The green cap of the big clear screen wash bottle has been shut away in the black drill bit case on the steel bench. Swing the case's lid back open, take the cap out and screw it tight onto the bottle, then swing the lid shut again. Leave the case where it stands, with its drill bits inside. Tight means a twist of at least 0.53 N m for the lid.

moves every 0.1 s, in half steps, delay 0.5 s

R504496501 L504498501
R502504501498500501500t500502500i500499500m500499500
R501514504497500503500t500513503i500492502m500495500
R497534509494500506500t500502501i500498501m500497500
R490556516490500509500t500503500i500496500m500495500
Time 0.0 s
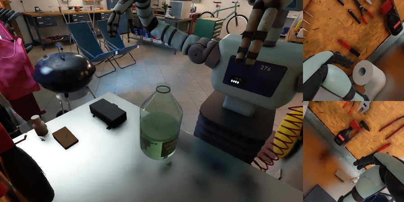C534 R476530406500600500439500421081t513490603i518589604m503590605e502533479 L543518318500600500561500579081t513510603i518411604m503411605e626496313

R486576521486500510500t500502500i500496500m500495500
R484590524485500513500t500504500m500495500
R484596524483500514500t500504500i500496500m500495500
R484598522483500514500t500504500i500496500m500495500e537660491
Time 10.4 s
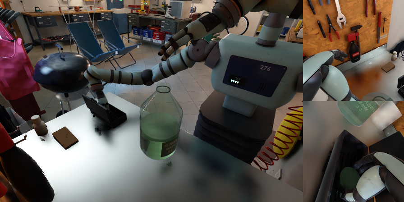C534 R445630413500600500546500411041t513514604i518568605m503567605e501596450 L518532354458580543569498572081t513531589i518390590m503389591e614511309

R508448498t501513498i499491499m501496499 L504540507512502513500
R511430496t501512498 L507540508513502515500
R518418490t501517497i499488498m500494499e488472522 L507542508513504515500
R524408484t502527493i499481496m500491498e488468522 L506542506515504514500
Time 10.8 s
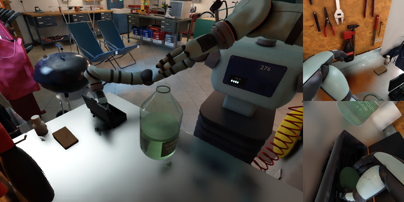C534 R445629413500600500546500411042t513513604i518568605m503567605e500595451 L518541355451570551571498571081t513531589i518390590m503389591e615521303

R528406483498502501500t504539486i499473493m500486497e486462523 L506538505514502512500
R528414483t504541484i499472492m501486496e488458521 L504534505512502511500
R523428487e487462512 L504528507509502510500
R516450491499500498500t504538487i500474494 L504518505506500506500
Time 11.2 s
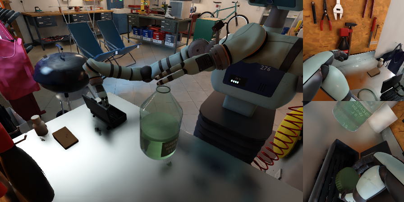C534 R446616412500600501546501411043t513512604i518568605m504567605e498590456 L518550357445560559573499569081t513531589i518390590m503389591e615534298

R511470495t503533489i500477495m500489497 L502508501504500505500
Rt502527493i500481497m500491498 L504502499
Rt502520496i499486498m500494499
Rt501515498i499490499m501495499
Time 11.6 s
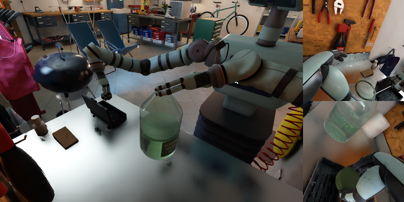C534 R451598408499600500546501411041t513513604i517568605m503566605e496582461 L518558359442548565574499567081t513531589i518390590m503389591e616547296

Rt501511498i499492499m501496499
hold
Rt501516498i499488499m500495499
Rt502526494i499482497m500491498 L504496501
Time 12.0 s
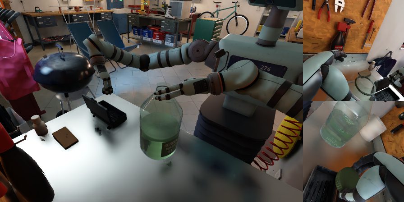C534 R453593408500600500546501411041t513513604i518568605m503566605e495579462 L518561359440545566574500567081t513531589i518390590m503389591e616551296

Rt504539486i499473493m500487496 L506494500
Rt504542484i499471492m500486496
L504496501
Rt504539486i499472493
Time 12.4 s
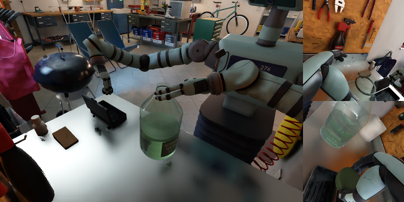C534 R453593408500600500546500411043t513512604i518568605m504567605e495579462 L518560359440545566574500567081t513531589i518390590m503389591e616550296

Rt503534489i500477494m501489497
R508490498t502526493i500482496m501492498 L502502501
R515484493t501519496i500487498m501494499 L499508504t500500501i500502501m500501501
R525470486t500514498i499490499m501496500 L497518509t500498502i500503502
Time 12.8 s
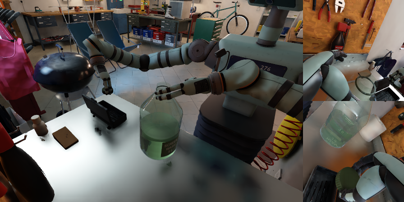C534 R453593408500600500546500411041t513513604i517568605m503566605e495579462 L519560359440545566574500567081t513531589i518390590m503389591e616550296

R537454476t500511499i499492500m501497500 L492532515t500495504i500505503m500502501
R548440466i500492499 L490540516t500497502i500501500m500501500
R557430461t501518497i500487498m500494499e491474497 L488544516t500491506i500507504m500504502
R563424460t502528493i499481496m500491498 L490538516t500500501i500500501m500502502
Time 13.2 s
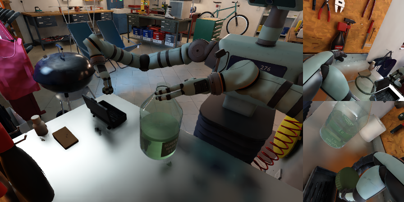C534 R454592407500600500546500411042t513513605i518568605m503566605e495579462 L518561360440545566574500567081t513531589i518390590m503389591e616551296

R562424458t503538487i499474494m500487497 L493528512t500494504i500504503m500502501
R562424458m501487496 L497520509t500483509i499512506m500507503
R563424460t504537487 L497512505t500504497i500499499m500499500
R563428460t504534489i499476494m501488497e486462475 L501504504t500502499i500501502m500503504
